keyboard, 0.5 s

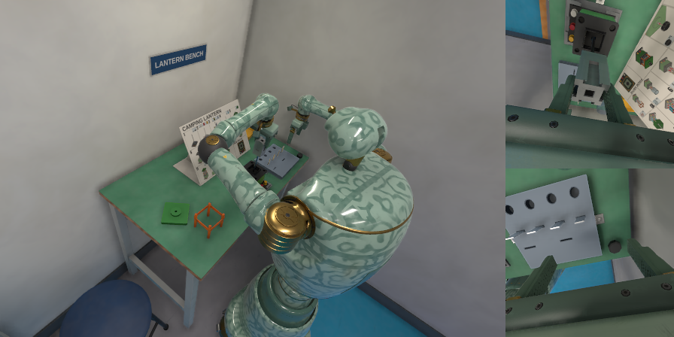R 390 779 1139, 0 100 0, 56 0 83, 106. L 174 657 881, 14 97 21, -82 -1 58, 42. Base. Camera 923, 14 67 73, 98 -20 0

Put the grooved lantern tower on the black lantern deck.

L> f68 x4
